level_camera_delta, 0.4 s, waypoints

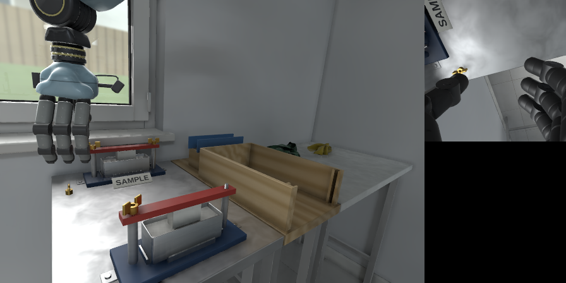R -298 133 462, -2 100 3, 28 4 -96, 75, tips 0 -50 176, 30 48 178, 0 47 178, -30 48 178. Camera 1147, 2 21 98, 100 -7 0

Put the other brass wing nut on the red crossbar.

R432574573504471500501t500500500i500500500m500500500r500500500
